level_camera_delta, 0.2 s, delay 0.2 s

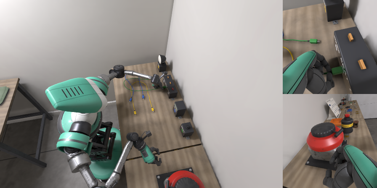R 109 1012 258, 70 70 12, 17 0 -99, 7, tips 18 31 106, 18 63 108, 6 44 74, -10 40 66, -22 39 60. L 182 1157 886, 51 83 -21, 30 -40 -87, 0, tips 16 -39 105, 19 -53 107, 7 -45 62, -10 -43 56, -22 -42 51. Base. Camera 1185, 0 81 58, 100 0 0

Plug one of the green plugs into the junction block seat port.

R500500500500500500501t500500500i500500500m500500500r500500500l500499499 L498501500500500500500t505479485i505522484m500500500r500500500l501501501 B500500500
